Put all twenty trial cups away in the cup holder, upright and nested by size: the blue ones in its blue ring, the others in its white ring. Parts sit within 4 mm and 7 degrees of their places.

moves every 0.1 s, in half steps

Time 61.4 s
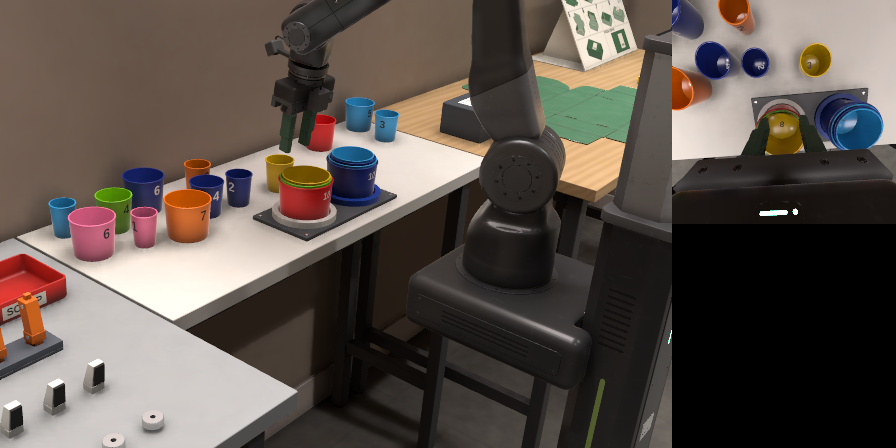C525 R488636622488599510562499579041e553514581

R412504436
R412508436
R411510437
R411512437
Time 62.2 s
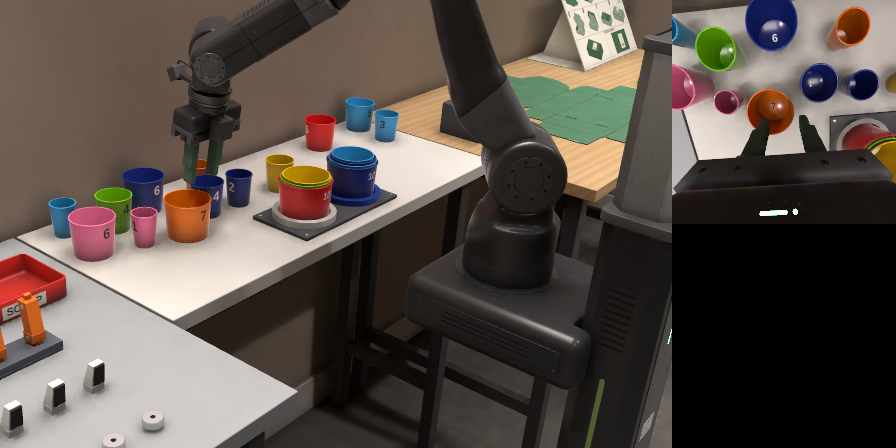C525 R451643596488599510562499579041e527524573

R466532475
R485524489
R497512497
hold
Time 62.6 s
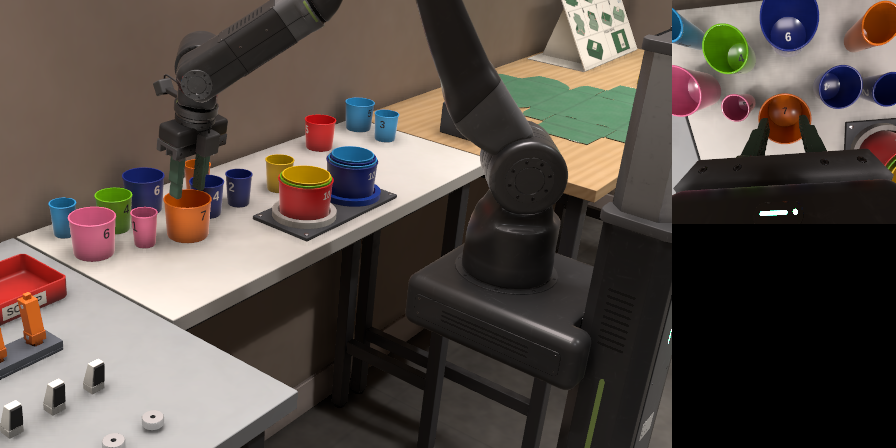C525 R447647593488599509561500579041e521527571

R503498500
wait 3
R504496501
hold
R504498501
hold
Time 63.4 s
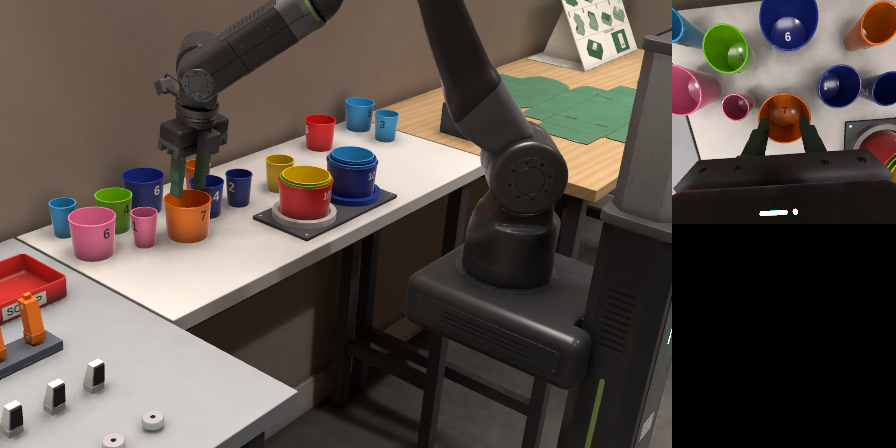C525 R448647593488599509561500579041e522527572

hold
R501516501
R501532501
R503538500
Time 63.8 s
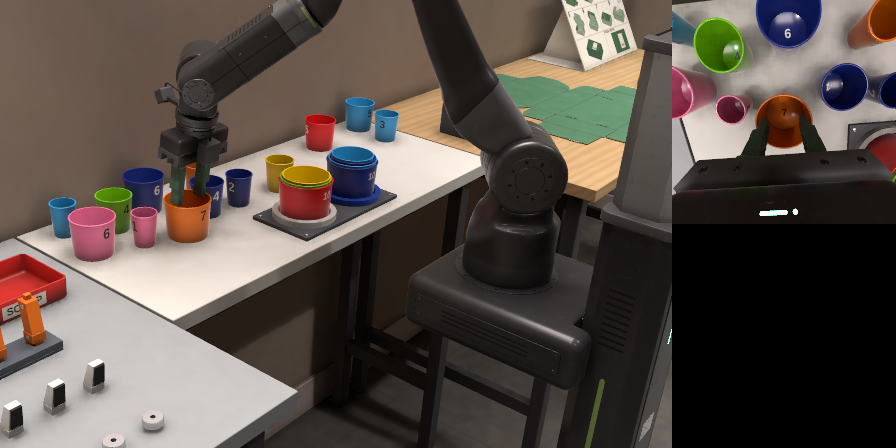C525 R447652594488599509562500579041e519529572

R503532500
R503516500
hold
hold
R503498500500500500513
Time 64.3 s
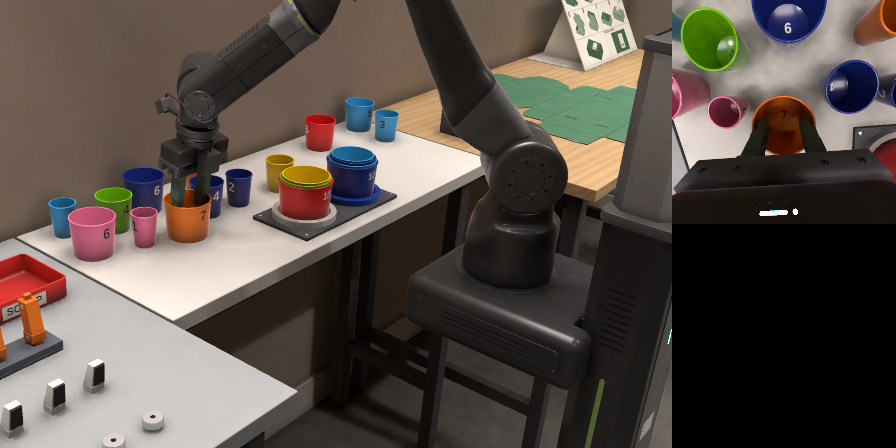C525 R448655593488599509562500579041e517530572

hold
hold
hold
R501494501
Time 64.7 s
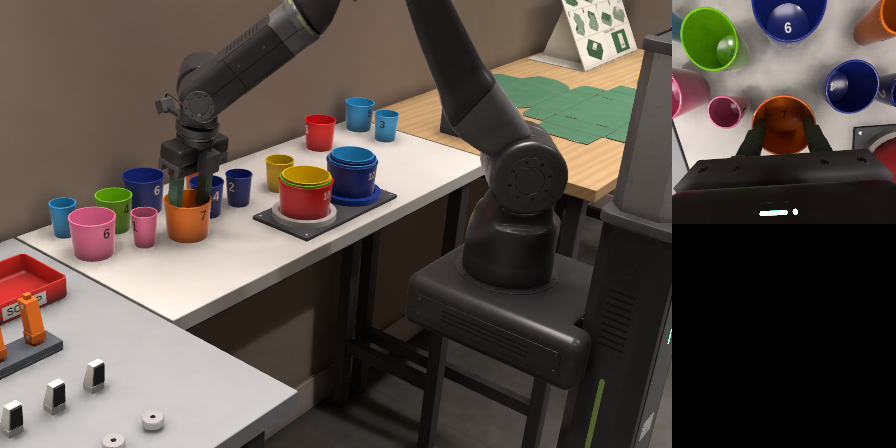C525 R448655593488599509562500579050e517530572

R503474503
R507450504
R520426508
R536412514
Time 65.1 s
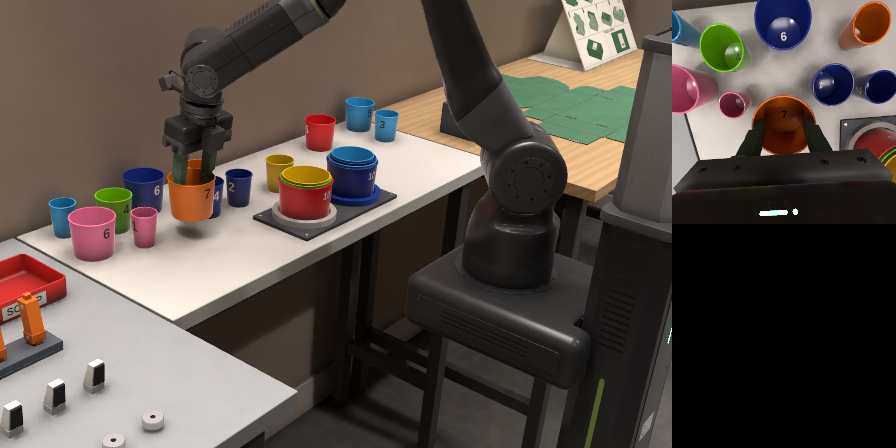C525 R450643595488599509562500579050e523526572

R558418526
R577434535
R591456543
R600474545
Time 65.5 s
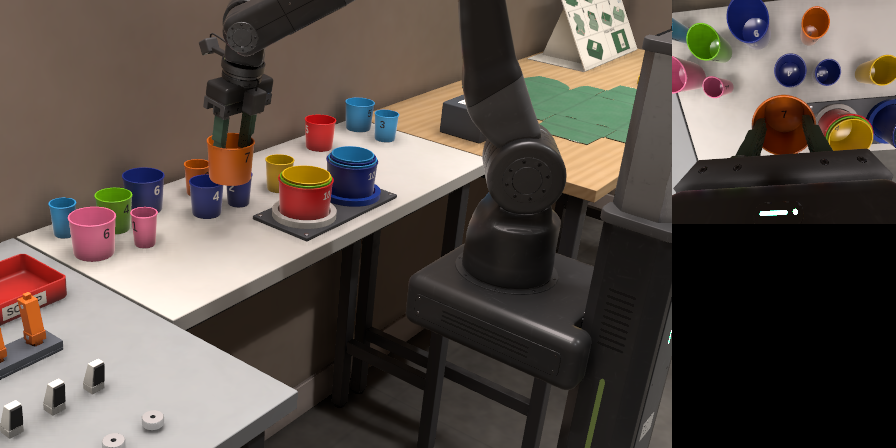C525 R467630603488599509561500579050e542517574

R601488547
R601496547
R595500544
R587500539
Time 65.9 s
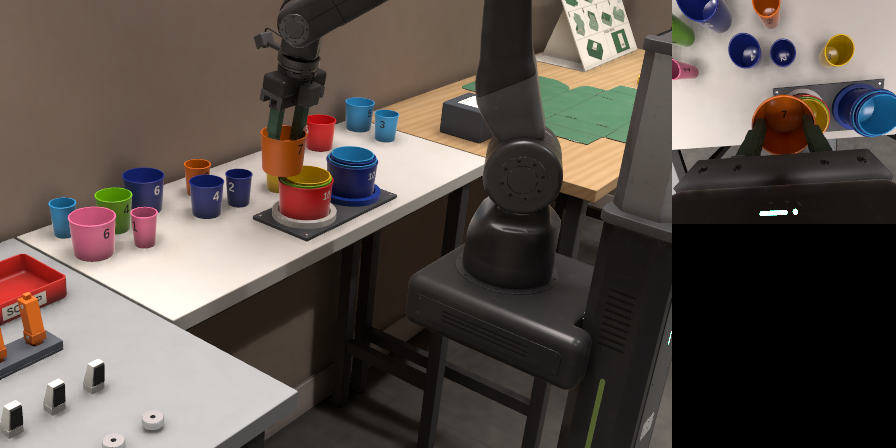C525 R488630612487599509561501579050e558512576

R568500530
R546500521
R523500510
hold
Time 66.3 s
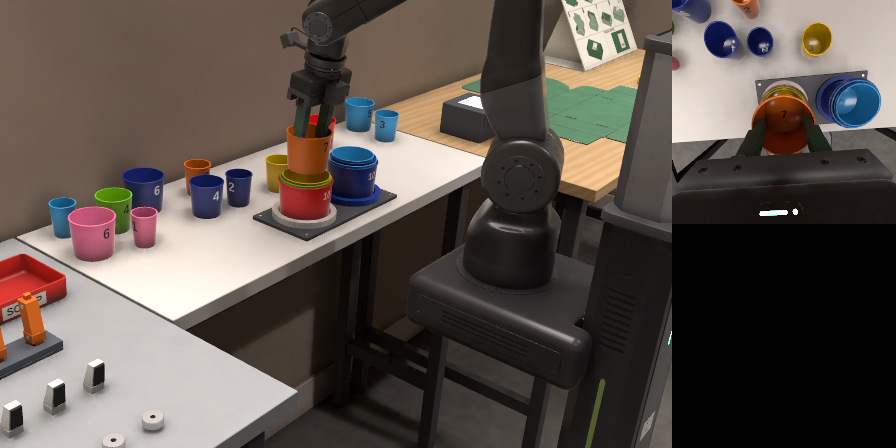C525 R497630616488599509561500579050e565511576

hold
hold
hold
hold
R497500500
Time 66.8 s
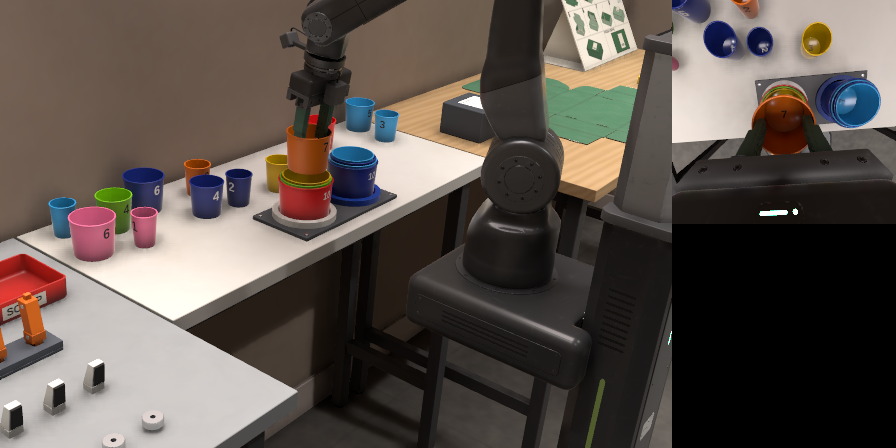C525 R497630616488599509562500579050e564511576

hold
hold
hold
R503514500
R503530500
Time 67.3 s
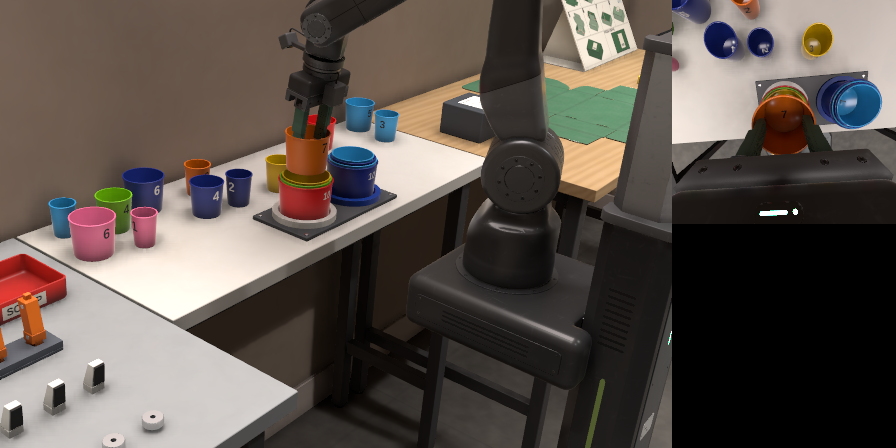C525 R496631616488599509562500579050e563511576

R503540500
R503546500
R500552500
R500554500
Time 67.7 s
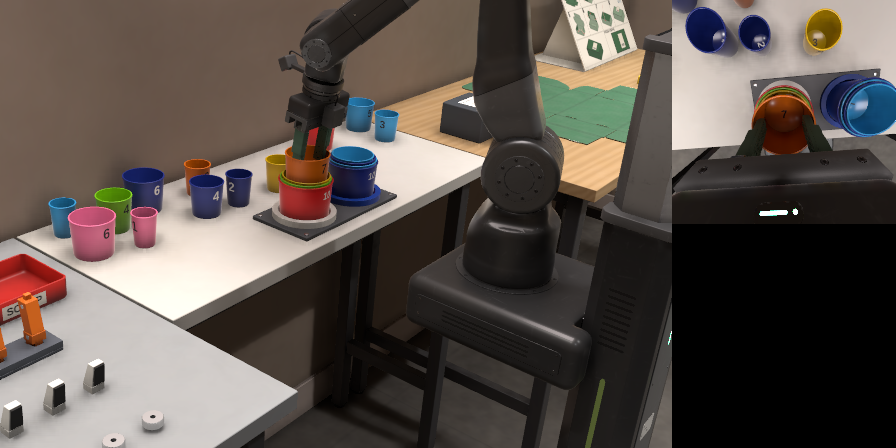C525 R497641616488599509562500579050e555513579

R501546499
R503532500
R503516500
hold
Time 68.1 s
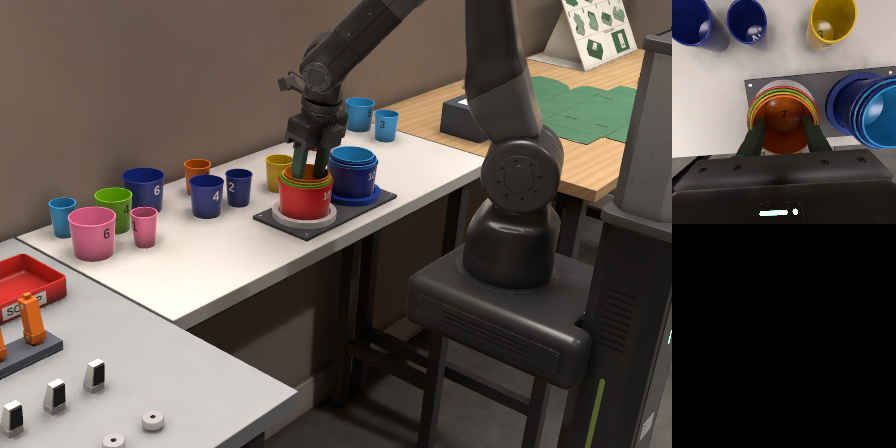C525 R497649616488599509562500579050e548515581

hold
R500500500501500501497
hold
hold
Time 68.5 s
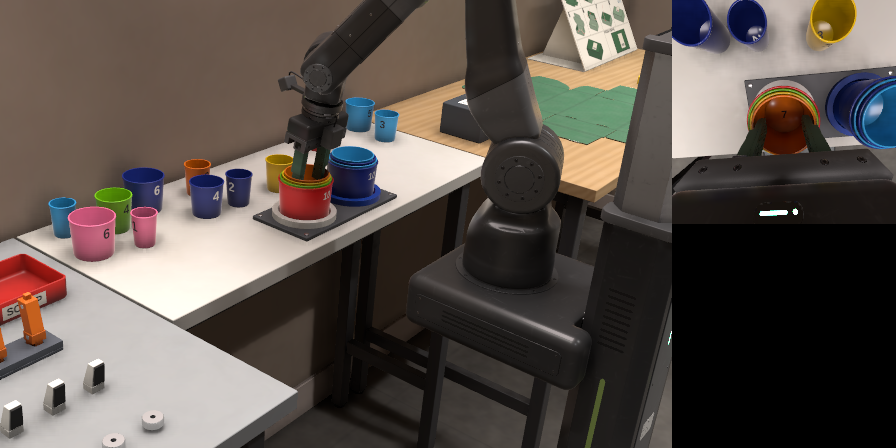C525 R497649616488599510562500579047e548515581

R500500500500500500497
hold
R503498500500500500497
hold
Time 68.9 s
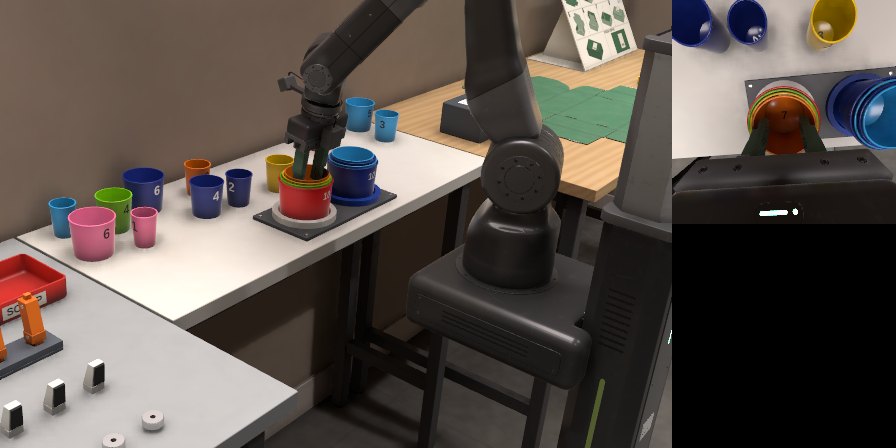C525 R497649616488599510562500579041e548515581

R500500500500500500497
R500500500
R500500500500500500497
R503494500
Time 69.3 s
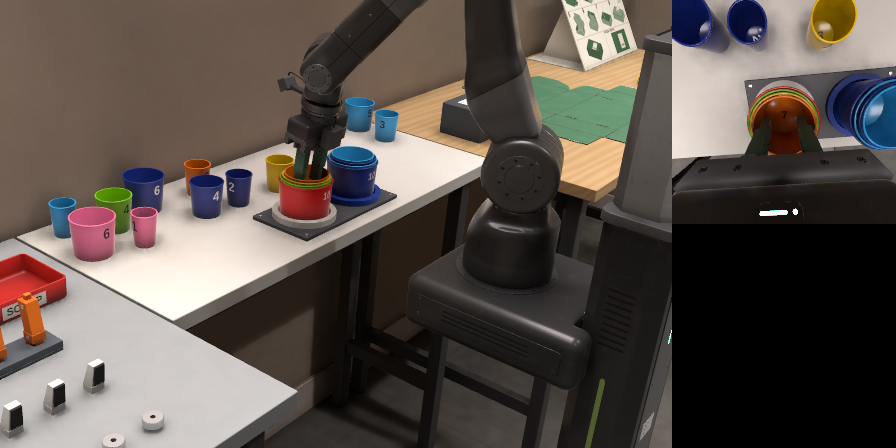C525 R496649616488599510562500579035e548515581

R503476500
R499456499
R487446499
R470450500
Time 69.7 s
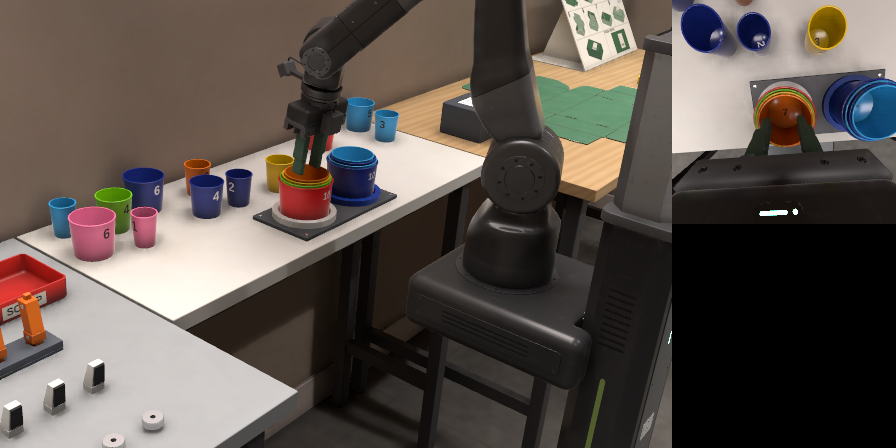C525 R495641616488599510562500579035e554513579

R442470501
R415490501
R400500500
R395502502
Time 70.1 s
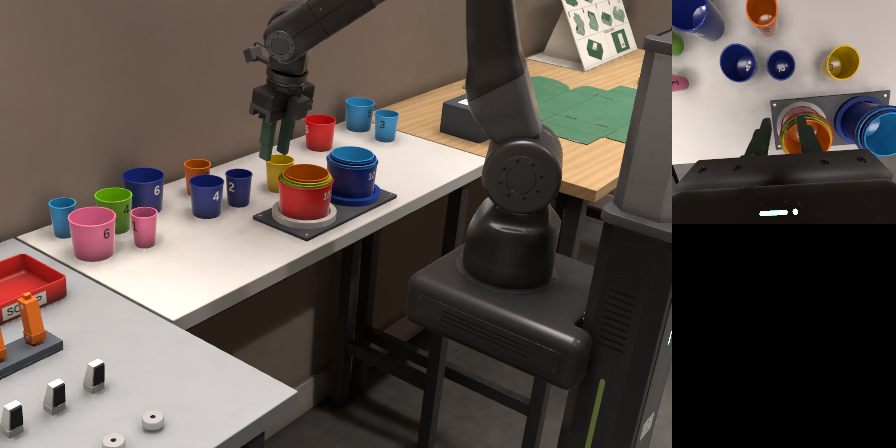C525 R479637616488599510562499579035e546516580

R395504502
R394504500
R394504500
R395506499
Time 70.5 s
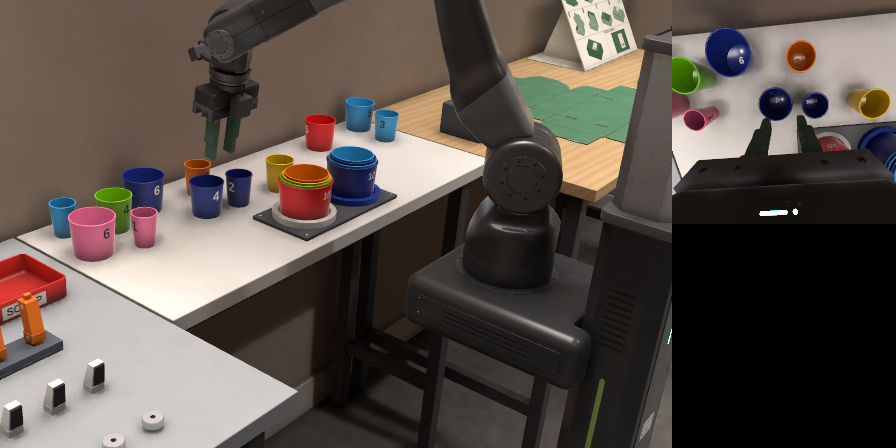C525 R455638616488599510562499579035e529523581

R397510500
R398514502
R407520501
R421524501
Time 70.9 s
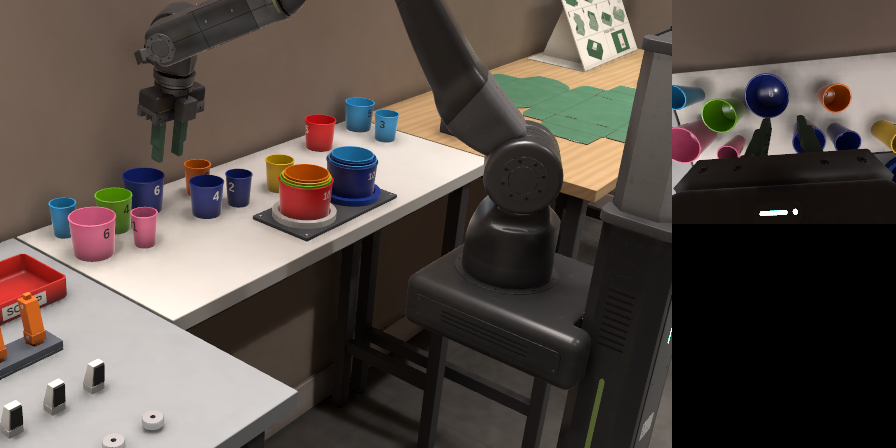C525 R433642617489599510562499579035e512534582

R446528499
R470526500
R490516502
hold
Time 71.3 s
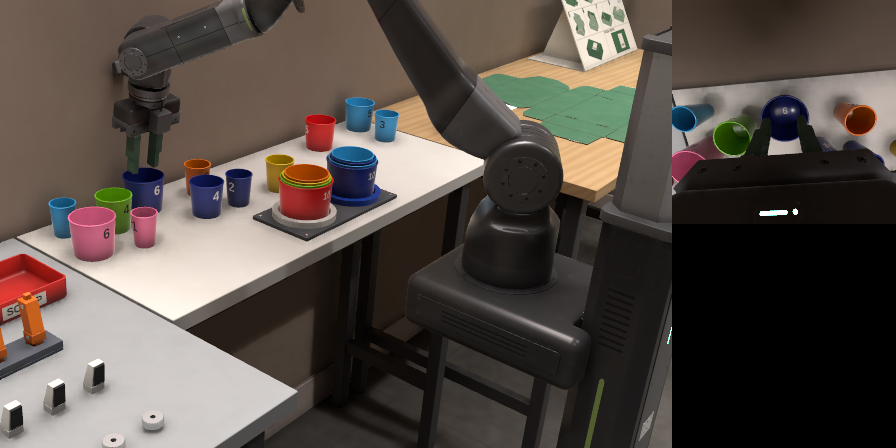C525 R424647617488599510562499579035e505541583

hold
R503498500
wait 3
R504496501
hold
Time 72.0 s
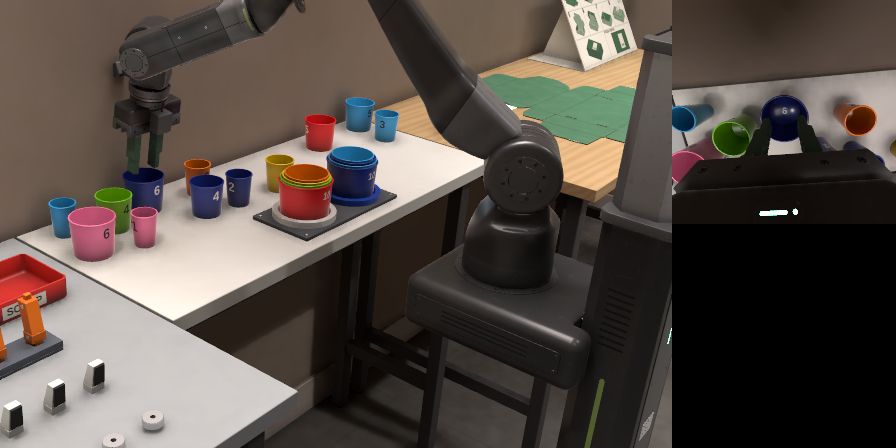C525 R424647617488599510562500579035e505541583

hold
hold
R503516500
R503534500
R503538500
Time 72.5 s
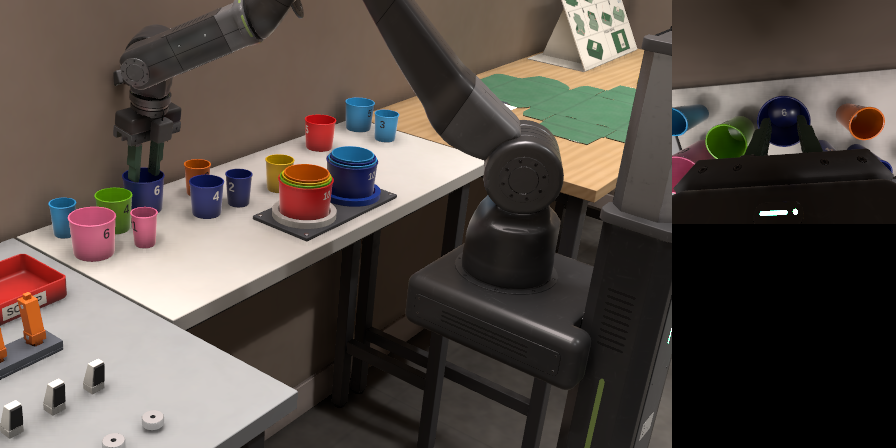C525 R424652617488599510562500579035e504542583

R503530500
R503516500
hold
hold
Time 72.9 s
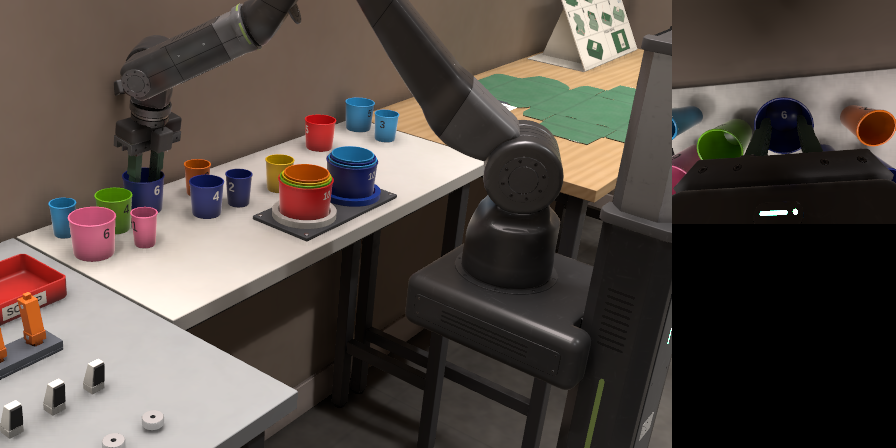C525 R424655617488599510562500579035e502544583

R503498500499500501512
hold
R501498501500500500500
hold
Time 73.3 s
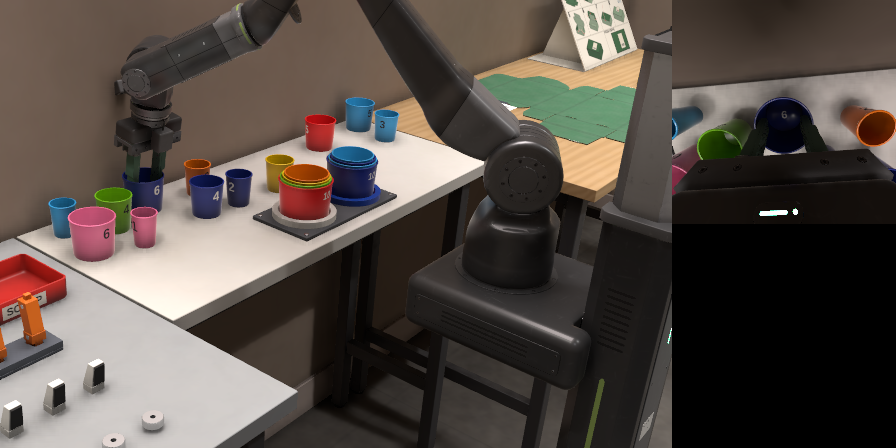C525 R424655617488599510562500579043e502544584

R503494500
R506476500
R511454502
R526434507
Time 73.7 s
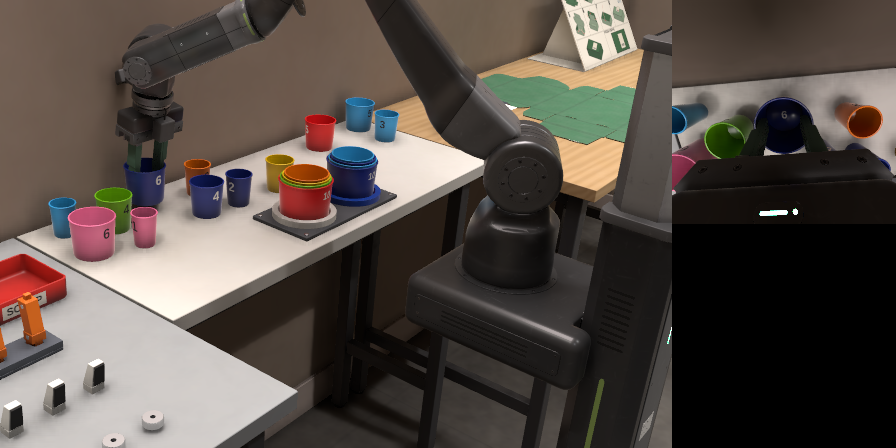C525 R426649617488599510562500579043e505542583

R542424511
R562428519
R579438524
R590450526
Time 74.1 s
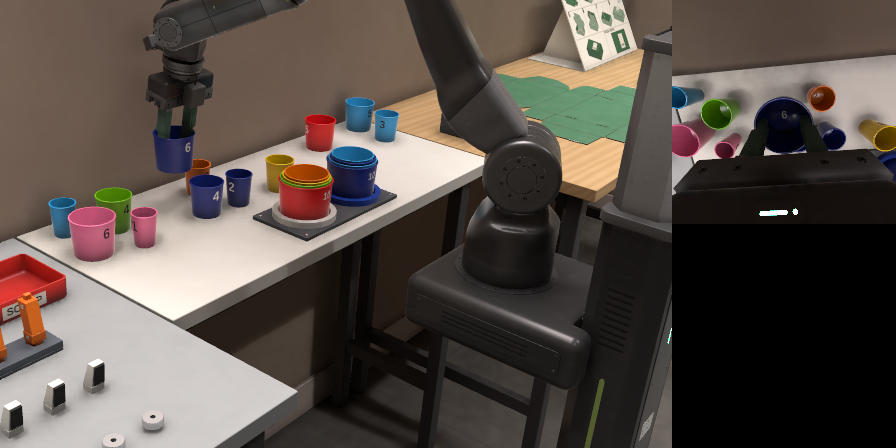C525 R440634621487599510562500579043e518530584

R596462526
R599474528
R599480528
R602484528
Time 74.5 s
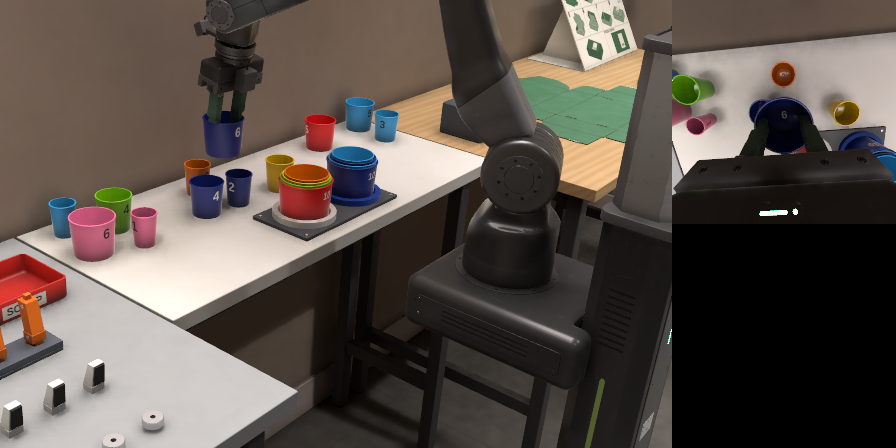C525 R461629627487599509562500579043e534521584

R603488527
R603494527
R602496528
R602498528
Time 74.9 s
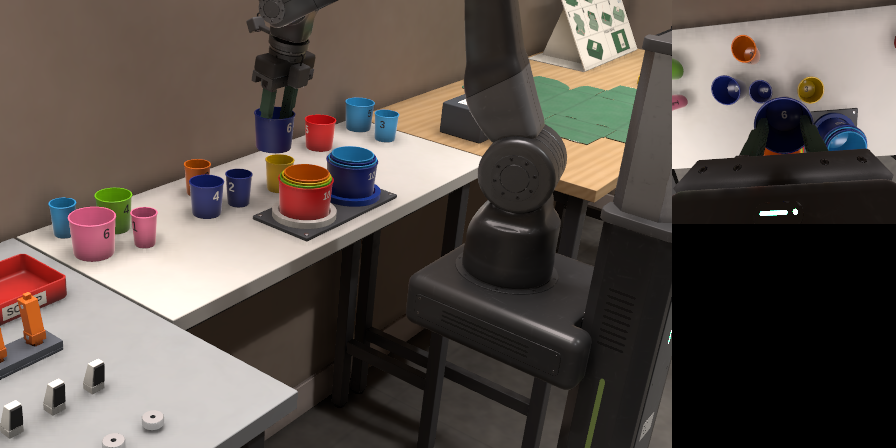C525 R483628633487599509562501579043e549515584

R602500528
R602500528
R600500527
R593500526
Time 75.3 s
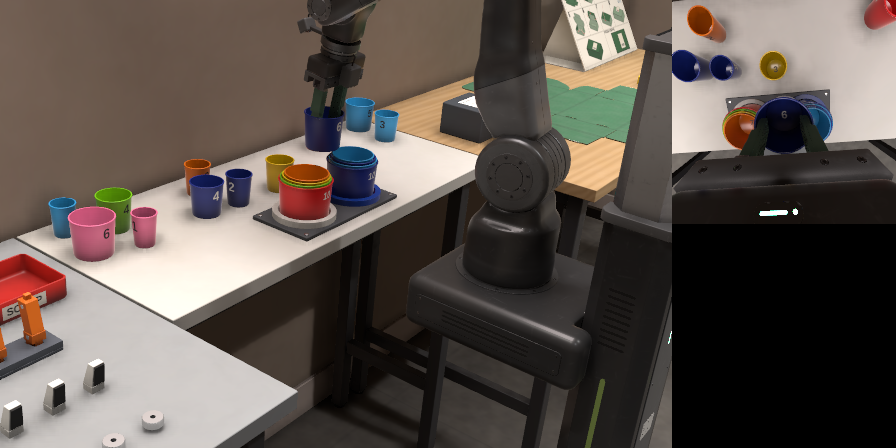C525 R505628639487599509561501579043e562512583

R582502523
R560502517
R542502511
R521502506
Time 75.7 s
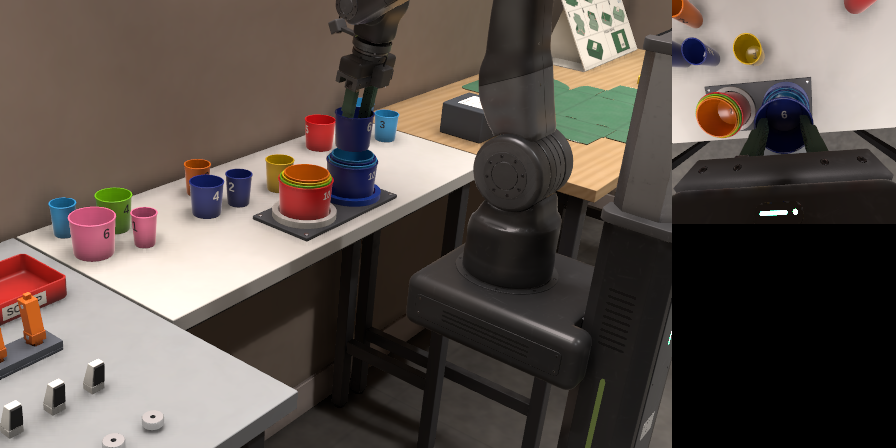C525 R517629643487599509562501579043e568511581

hold
hold
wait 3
R499500499
hold
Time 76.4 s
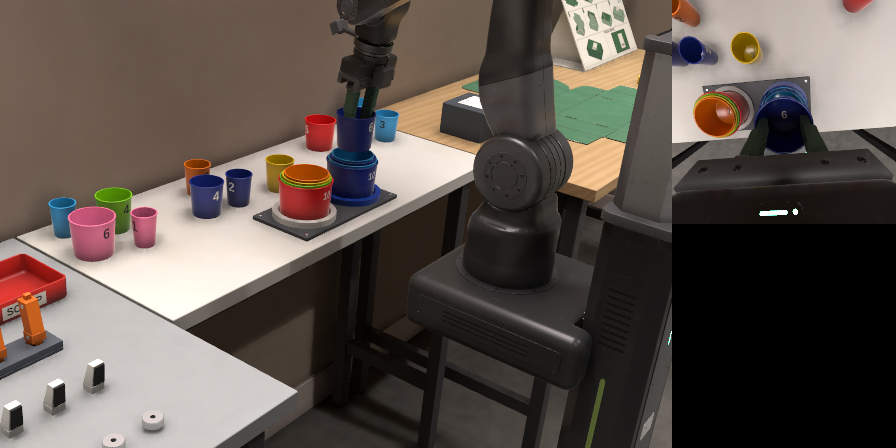C525 R517629643488599509562500579043e568511581

hold
hold
R501514499
R501530499
R501542499
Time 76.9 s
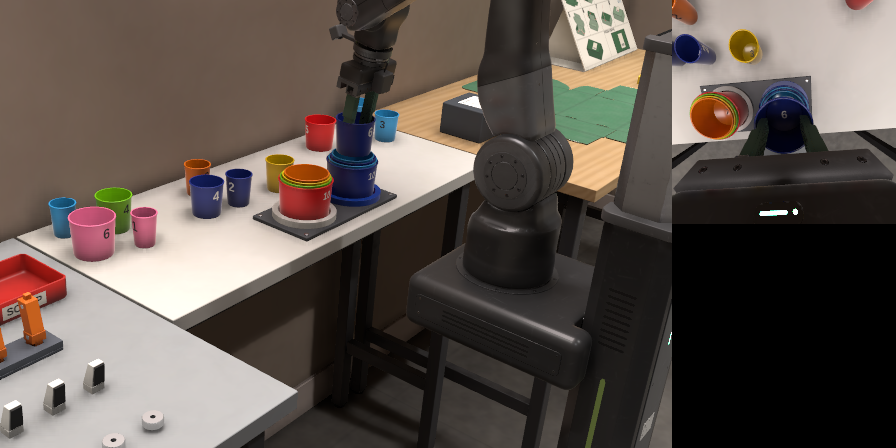C525 R517632642488599509562500579043e566511583

R501546499
R501550499
R500552500
R500544500
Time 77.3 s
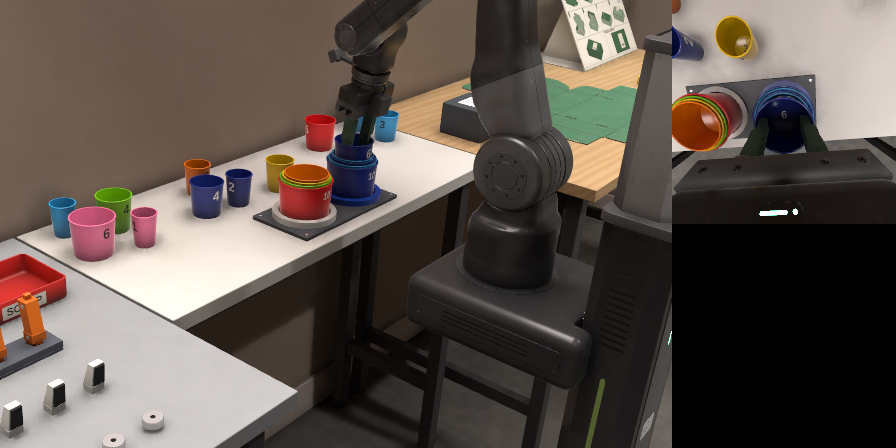C525 R517643642488599509562500579043e558514589

R501532499
R501516499
hold
R501500499
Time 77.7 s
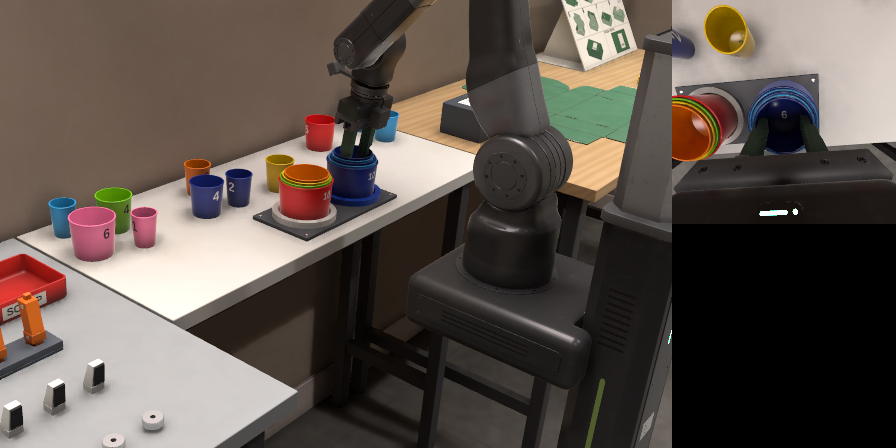C525 R517648642488599509562500579043e555515592

hold
R501500499500500500497
hold
hold
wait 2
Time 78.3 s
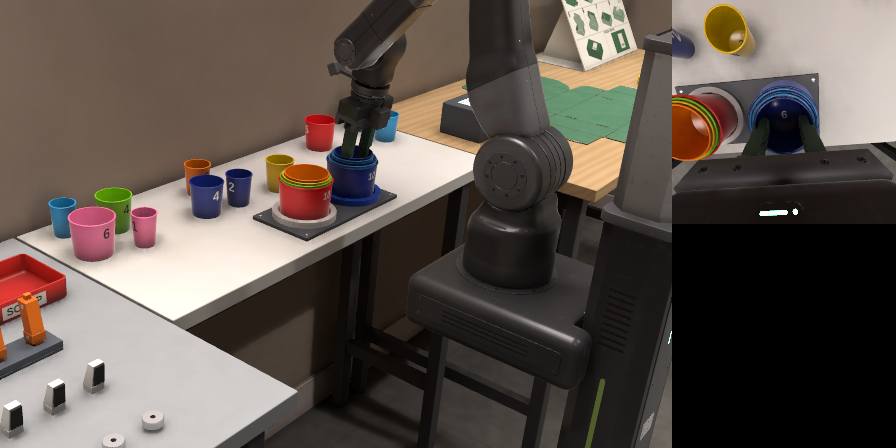C525 R518648642488599509562500579040e555515592

R500500500500500500497
hold
hold
R501496499
R501476499
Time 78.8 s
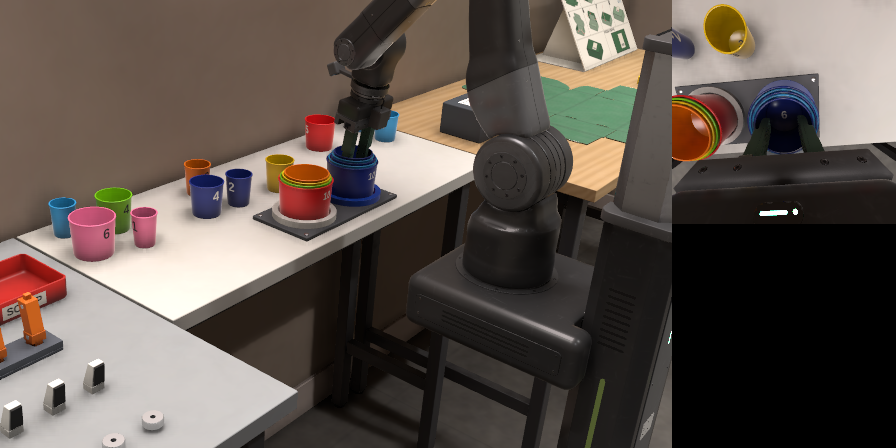C525 R517648642488599509562500579037e555515592

R499456499
R493442493500500500497
R482440487
R461458472
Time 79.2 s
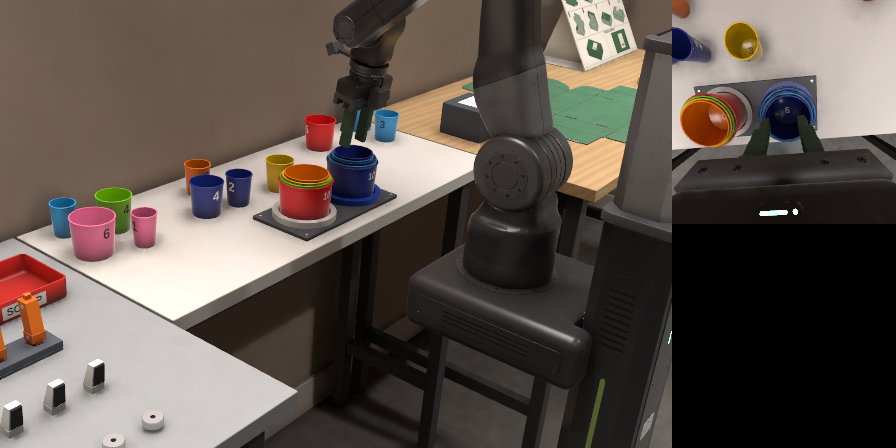C525 R516637641488599510562500579037e562512585

R437480456
R423494445
R415498441
R414502440
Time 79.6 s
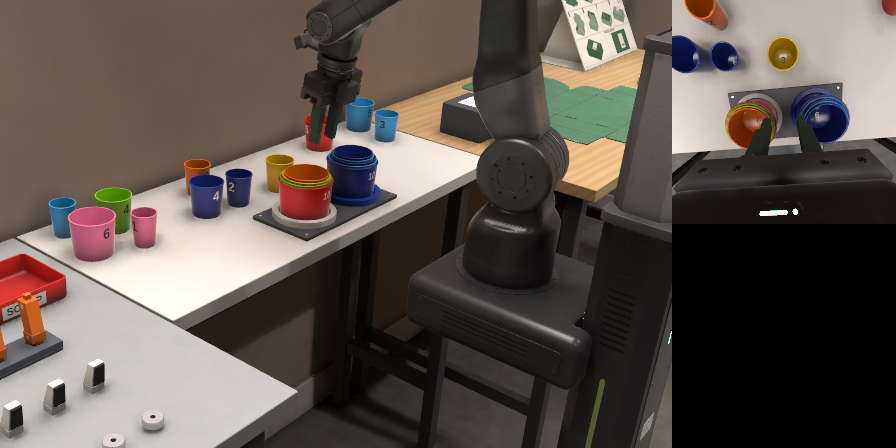C525 R500634630488599510562500579034e558513582

R414502440
R414502440
R414502440
R414502440
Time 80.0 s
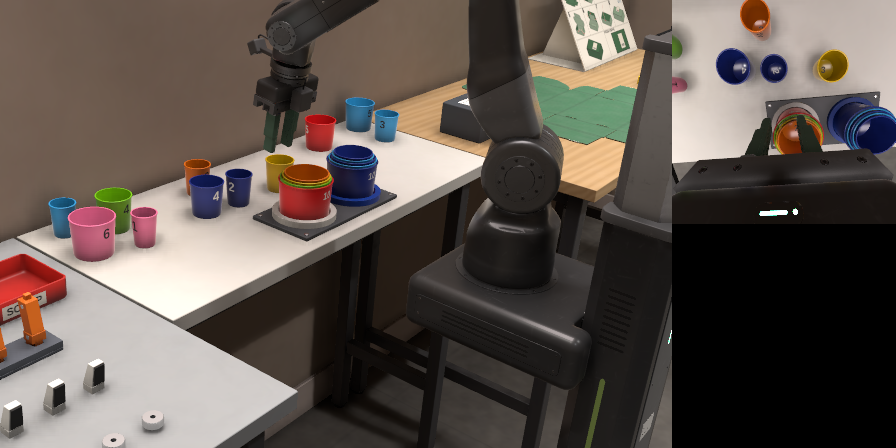C525 R481635617488599510562499579034e548515579

R414502440
R414504440
R415504441
R415504441
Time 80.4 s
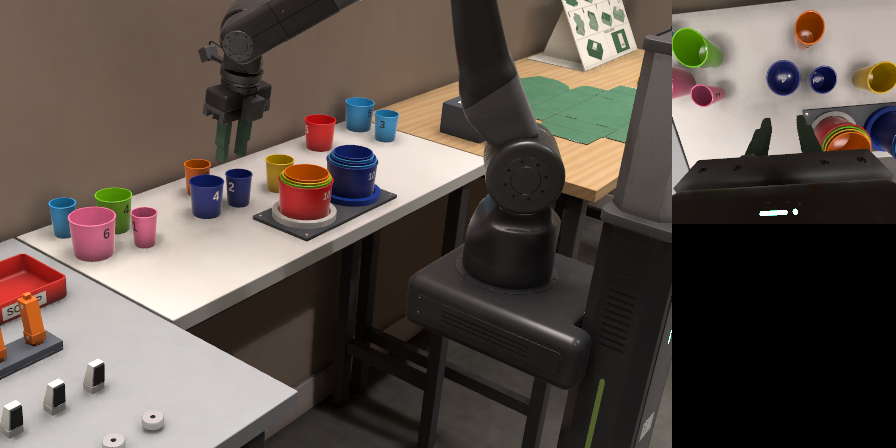C525 R461635604488599510562499579034e536519576

R415506441
R415506441
R415506441
R417508440
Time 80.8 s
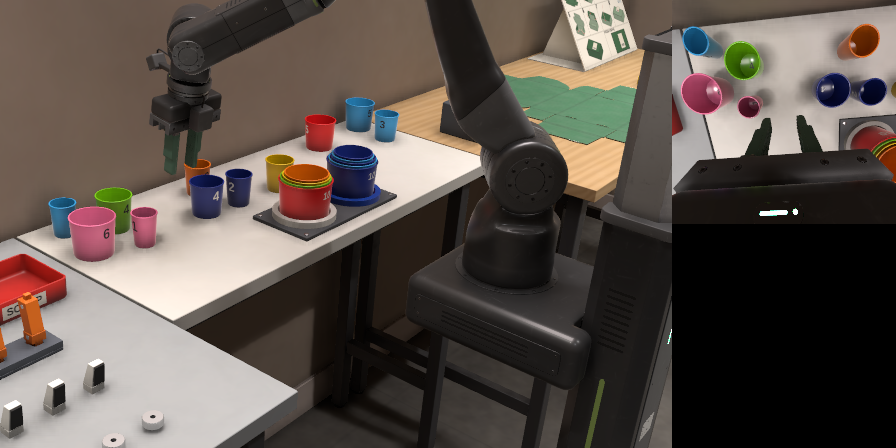C525 R442637592488599510562499579034e523526571

R417512440
R417514443
R418516444
R427522449
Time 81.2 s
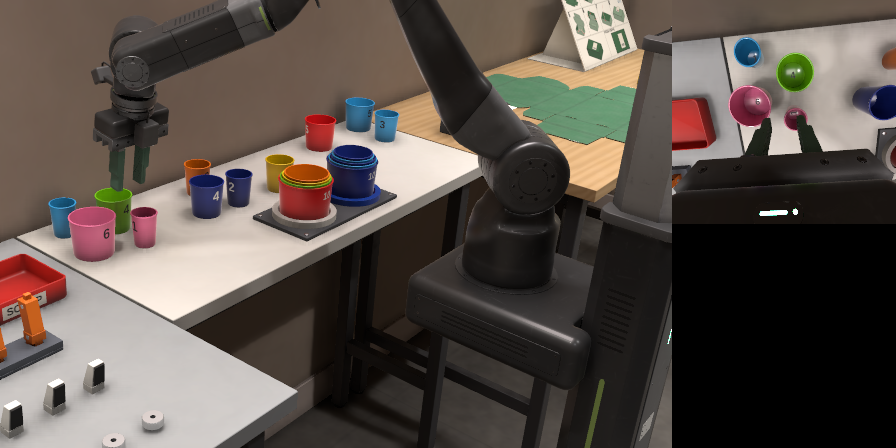C525 R423640579488599510562499579034e510536565

R440526456
R459528471
R478526483
R493514493
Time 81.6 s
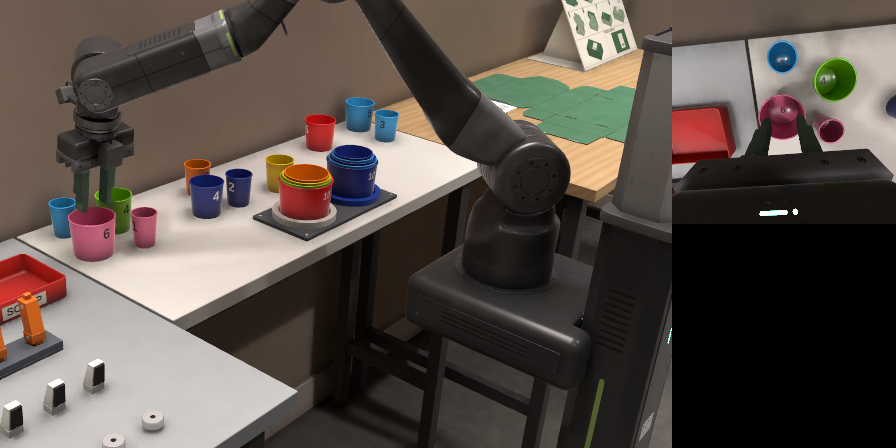C525 R413647572488599510562500579034e502544561

R499502499
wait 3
R503498500
R504498501
hold
